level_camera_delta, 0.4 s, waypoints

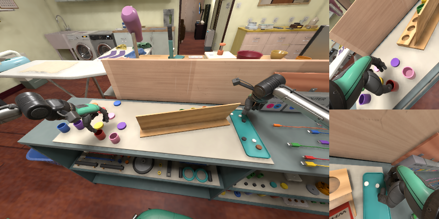R 400 411 410, -6 100 -6, 67 8 74, 11, tips 17 29 106, 18 66 108, 6 43 74, -10 40 66, -21 39 59. L -301 374 314, -1 100 1, -36 1 -93, 47, tips 15 -15 124, 23 -78 125, 7 -77 125, -10 -40 66, -21 -40 59. Base. Head 12 34. Camera 464, -2 68 73, 100 3 0

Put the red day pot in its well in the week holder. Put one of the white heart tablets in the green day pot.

R500500500500500500499i500500500m500500500r500500500l500500501 L482500488500501500500t500500500i500500500m500501500r500500500l500500500 B500500500
